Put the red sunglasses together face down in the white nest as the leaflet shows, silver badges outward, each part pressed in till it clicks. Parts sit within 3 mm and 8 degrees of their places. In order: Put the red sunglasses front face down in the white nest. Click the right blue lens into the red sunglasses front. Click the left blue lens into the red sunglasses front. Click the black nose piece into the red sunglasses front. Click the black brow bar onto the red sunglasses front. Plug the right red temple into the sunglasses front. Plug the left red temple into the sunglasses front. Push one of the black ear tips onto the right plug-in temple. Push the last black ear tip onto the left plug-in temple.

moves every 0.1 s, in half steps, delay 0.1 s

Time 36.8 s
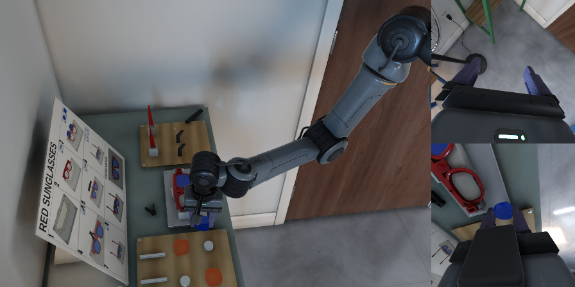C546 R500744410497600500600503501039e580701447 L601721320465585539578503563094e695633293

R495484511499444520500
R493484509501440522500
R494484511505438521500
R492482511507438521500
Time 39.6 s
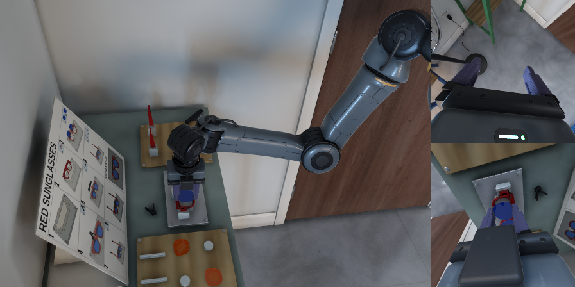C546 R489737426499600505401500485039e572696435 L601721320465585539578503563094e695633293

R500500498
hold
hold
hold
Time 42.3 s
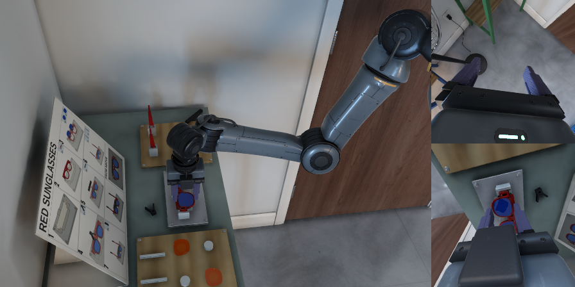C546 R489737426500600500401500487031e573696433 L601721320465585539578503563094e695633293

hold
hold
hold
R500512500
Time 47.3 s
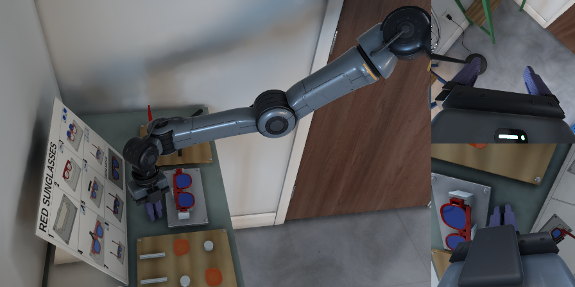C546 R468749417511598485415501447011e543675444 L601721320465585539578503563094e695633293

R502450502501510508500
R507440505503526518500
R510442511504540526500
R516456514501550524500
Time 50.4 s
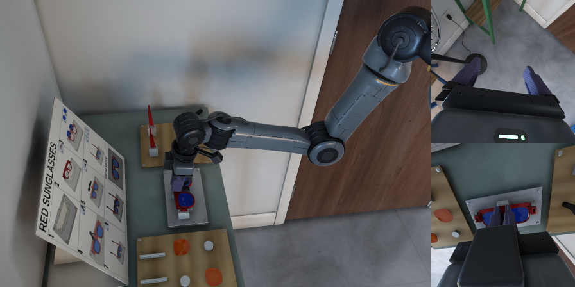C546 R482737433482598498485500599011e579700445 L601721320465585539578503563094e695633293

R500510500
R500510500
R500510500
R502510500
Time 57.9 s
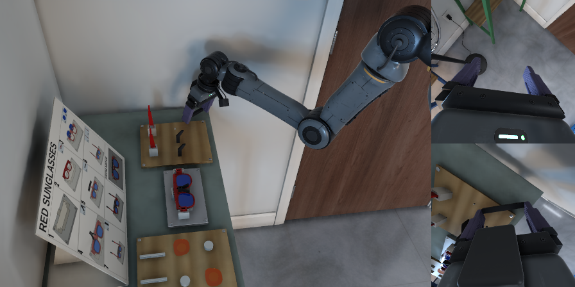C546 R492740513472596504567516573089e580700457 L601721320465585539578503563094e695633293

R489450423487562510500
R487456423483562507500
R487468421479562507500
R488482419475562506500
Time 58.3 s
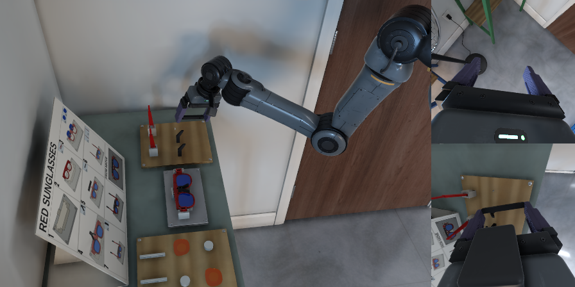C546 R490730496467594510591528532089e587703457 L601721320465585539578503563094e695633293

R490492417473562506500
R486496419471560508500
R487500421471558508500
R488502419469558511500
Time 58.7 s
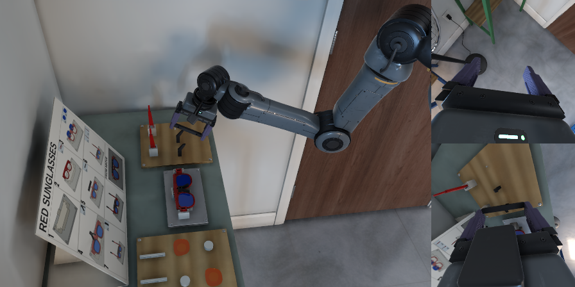C546 R487727475466594506590534474089e587703457 L601721320465585539578503563094e695633293

R488502419467556513500
R489502421464552517500
R489500425463548524500e523498377
R489500435464540528500e531478326
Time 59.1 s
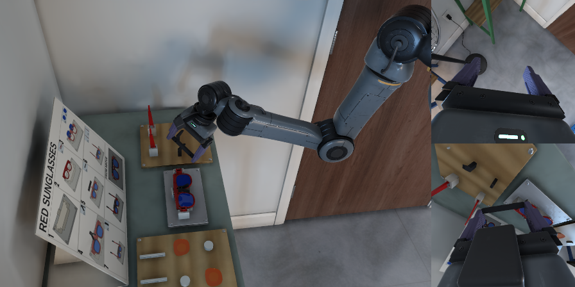C546 R484727460458591499570531436089e588703447 L601721320465585539578503563094e695633293

R490502445464532531500e524442290
R491502453469526535500e511412300
R495502462475520534500e495402343
R498502470476516532500e475398380
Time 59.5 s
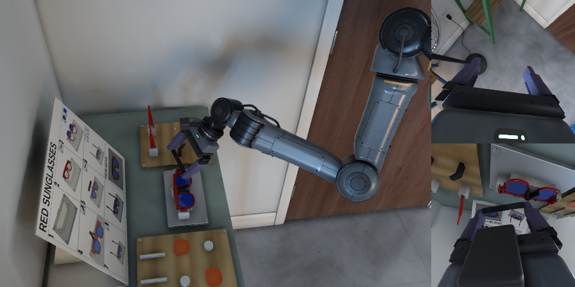C546 R482727446435575488541522412089e591686398 L601721320465585539578503563094e695632293

R497504468474514532500e457402413
R497502464473516534500e452422446
R499502462473516534500
R499506466473514534500
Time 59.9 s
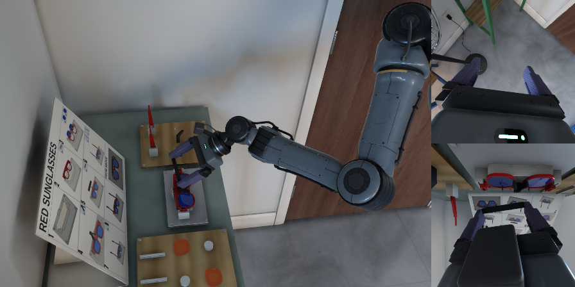C546 R481728438417553485525511404089e582669385 L601721320465585539578503563094e695633293

R498514472474512532500
R498528484485508520500
R499540496495504507500
R500530500
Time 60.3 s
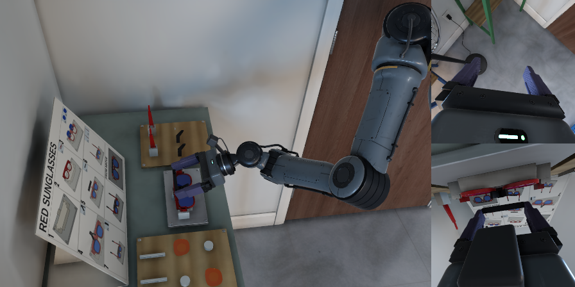C546 R481731433407535485516501401089e581671387 L601721320465585539578503563094e695632293

hold
hold
hold
hold
hold
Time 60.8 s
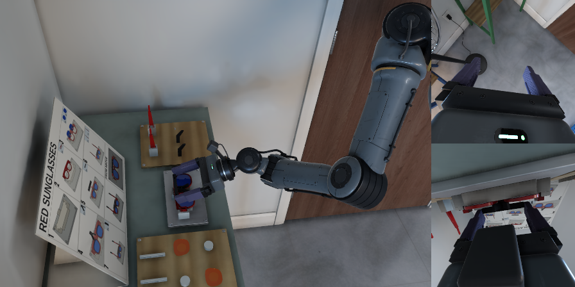C546 R481735433407534486516500401089e581673388 L601721320465585539578503563094e695632293

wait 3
R500502500500500502500
R500504500499500506500
R500506500499500508500
R500508502
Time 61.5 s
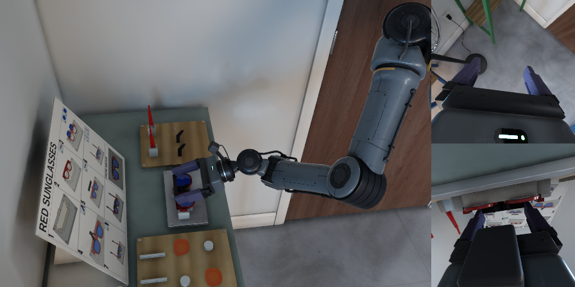C546 R481736433406531485516501401089e581674390 L601721320465585539578503563094e695632293

R500510500
R500508500
R502508500
R504512501
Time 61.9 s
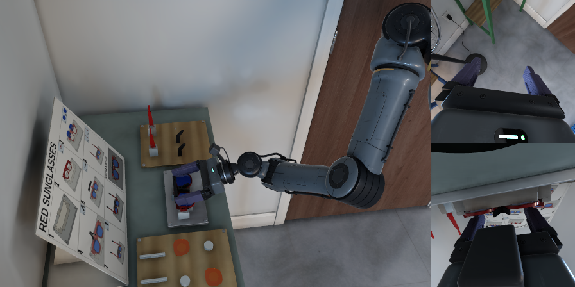C546 R481737433406530485516501401089e581675391 L601721320465585539578503563094e695632293

R504516501
R506520501
R506524501
R506526501
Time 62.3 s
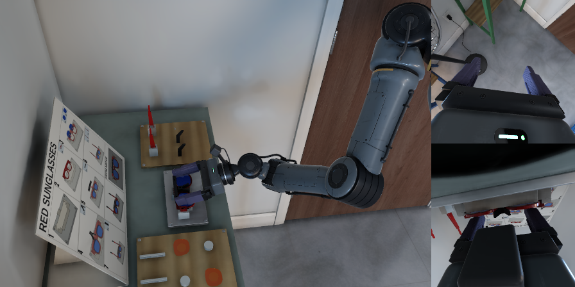C546 R481737433405528485516501401089e581676392 L601721320465585539578503563094e695632293

R502502500500500498500
R502502500501500496500
R502502500
hold
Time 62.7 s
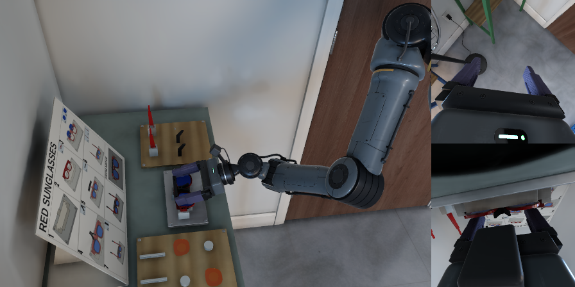C546 R481737433405529485516500401089e581676391 L601721320465585539578503563094e695633293

hold
hold
R502502500499500496510
hold
hold
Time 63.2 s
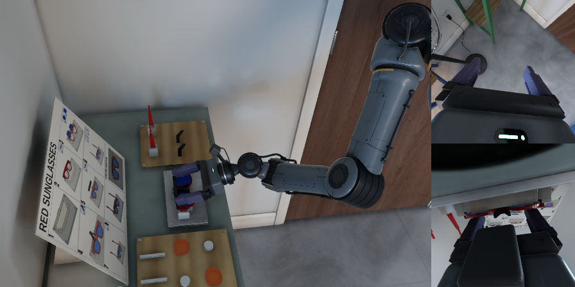C546 R481737433406530485515500401089e581675391 L601721320465585539578503563094e695632293

hold
hold
hold
R502502500502500500500
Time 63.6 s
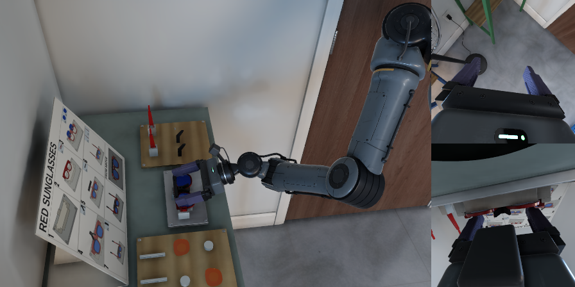C546 R481737433406530485516500401094e581675391 L601721320465585539578503563094e695632293

hold
hold
hold
R500496502e498492500 L500494500e500494500
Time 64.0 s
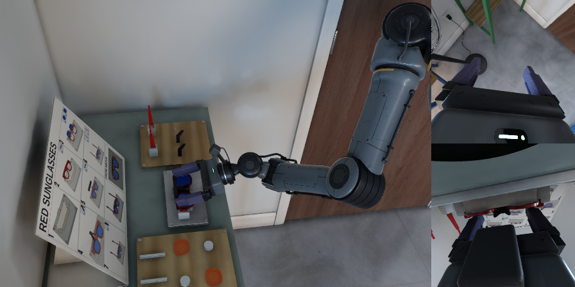C546 R481737433406530485516500401094e581675391 L601721320465585539578503563094e695632293

R500482502e498478500 L500480500e500480500
R498464500e500464498 L500464500e500464500
R498452498e501456496 L500452498e502456500
R500448500e501454496 L500450498e502454500
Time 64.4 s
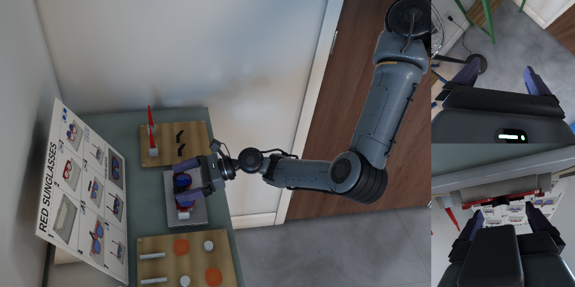C546 R481732433406530485515501401094e581671391 L601715320465585539578503563094e695628293

R500454500e500456498 L500456500e500456500
R500460500e500460500 L500462502e500460500
R500468500e500464502 L500468502e500464500
R500480500e499472506 L500480500e498474502
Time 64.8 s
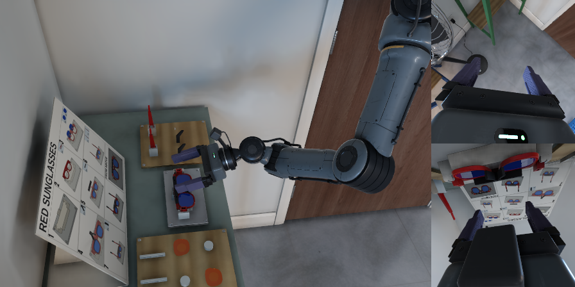C546 R481721433406530485516501401094e581659390 L601704320465585539578503563094e695616293

hold
hold
hold
hold
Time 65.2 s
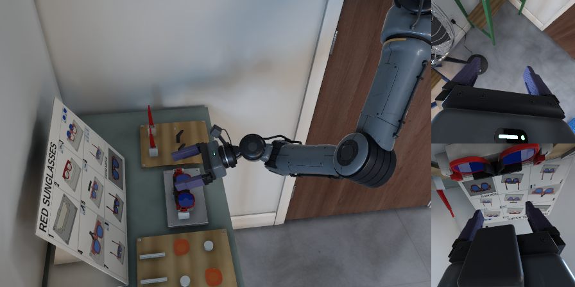C546 R481720433406530486515501401094e581658391 L601704320465585539578503563094e695615293

hold
R497488505510496488460
R493478509523490474460
R489472510528486470460
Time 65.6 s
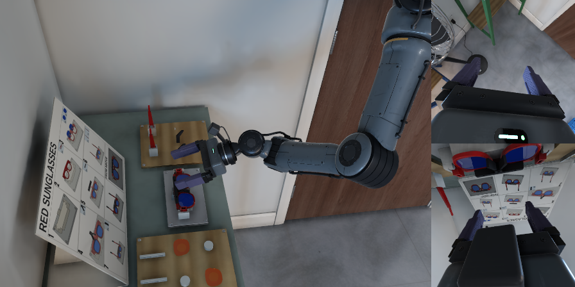C546 R480718434410540485520508402094e581655388 L601703320465585539578503563094e695615293

R492470513530486469500
R492470515532484469460
R492474513530482471460
R492478515530480471460
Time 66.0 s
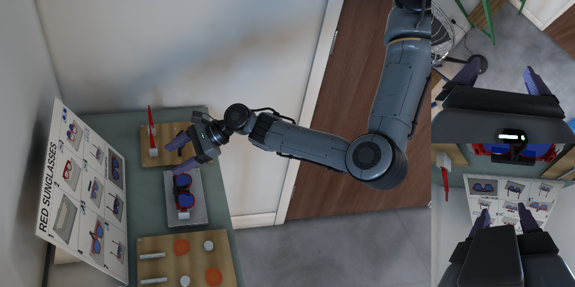C546 R478712437421560486533522408057e584653385 L601703320465585539578503563094e695615293

R492484517530478471468
R490486518532474473500
R488488518534468473500
R486494518536460471500
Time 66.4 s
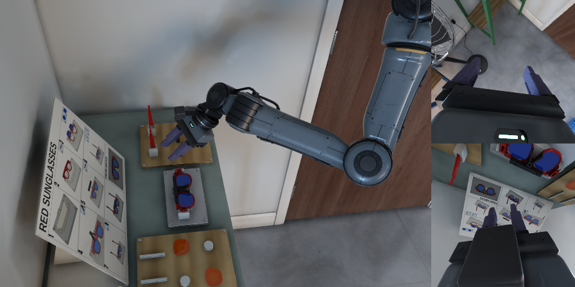C546 R476708441440580490559535427022e586674408 L601703320465585539578503563094e695615293

R485498522536456471500
R486500526537452474500
R486500528535450479500
R484498529532448485500
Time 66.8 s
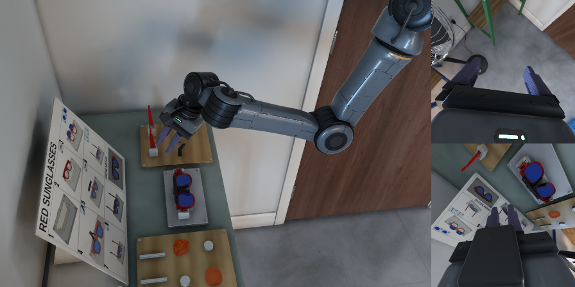C546 R473708446459591498586537465022e575681443 L601703320465585539578503563094e695615293

R482496529529444492500
R482498529528442496500
R482498529526440498500
R482498527524440501500
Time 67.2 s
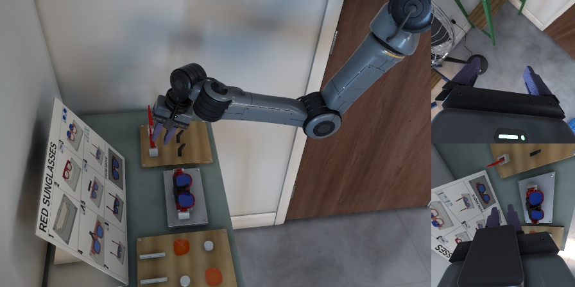C546 R469708453464593501592536514022e572680450 L601703320465585539578503563094e695615293

R482500527525442502500
R484500527525442502500
R484500529527440502500
R482498529527440502500
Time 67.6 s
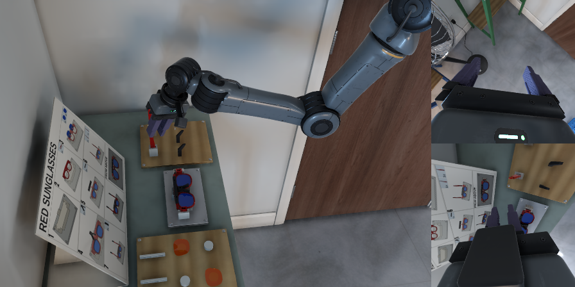C546 R465708459462592502574529560022e572680450 L601703320465585539578503563094e695615293

R484498529524440501500
R484500527524440499500
R484500527526440496500
R484498527525442494500
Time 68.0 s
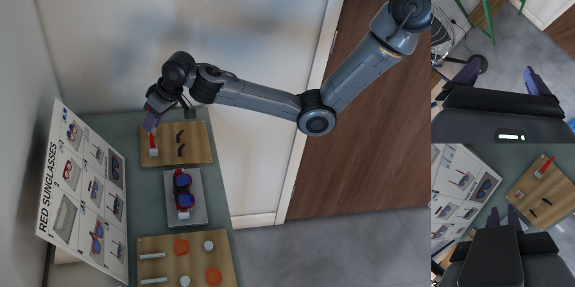C546 R462708465462592502538513592022e569678451 L601703320465585539578503563094e695615293

R484500527523442493500
R484500527521444491500
R485500524521450491500
R488498518515462494500
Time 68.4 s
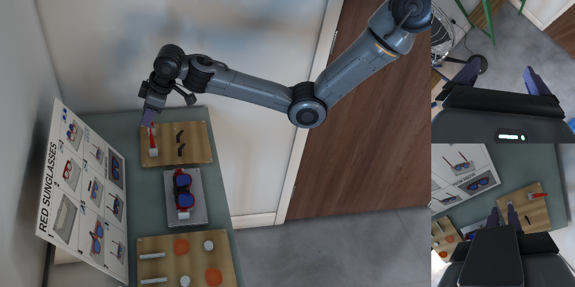C546 R458708471467594503496495600022e564675455 L601703320465585539578503563094e695615293

R494500511510476497500
R499500504504490497500
hold
hold
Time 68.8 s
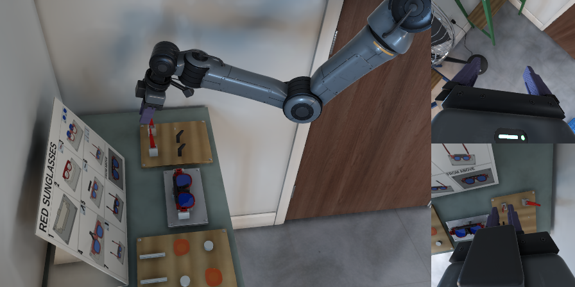C546 R457708472469595504485491598022e562674457 L601703320465585539578503563094e695615293

hold
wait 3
R506520501
R510542503502498500500
R510554503
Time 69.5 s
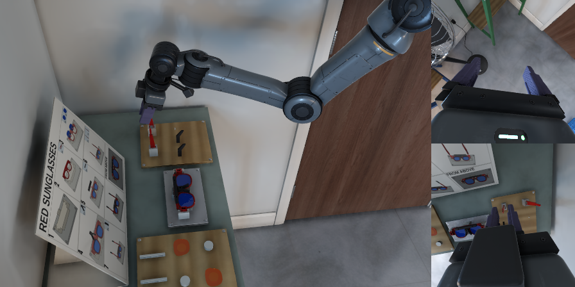C546 R458711472469595504485491599022e564675457 L601703320465585539578503563094e695615293

R504554501
R500554500
R500552500500500502500
R500544500
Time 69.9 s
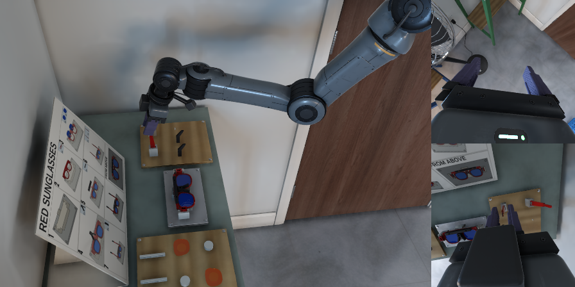C546 R459723473469595504485490598022e566676457 L601703320465585539578503563094e695615293

R500532500
R498516500
hold
hold
